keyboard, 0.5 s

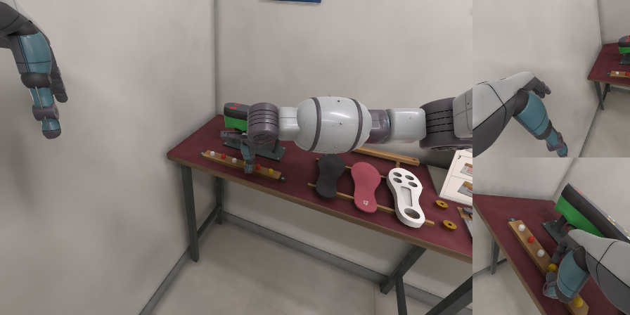R 59 486 644, 1 100 -1, -1 1 100, 13, tips 24 35 133, 26 82 135, 9 54 93. L -293 161 351, 0 100 0, 51 0 -86, 119, tips 21 13 152, 30 -130 154, 6 -130 154. Base. Camera 497, 2 58 82, 100 -4 0

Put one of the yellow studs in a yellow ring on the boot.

R> x9 thumb 0 4 0 index 1 -8 1
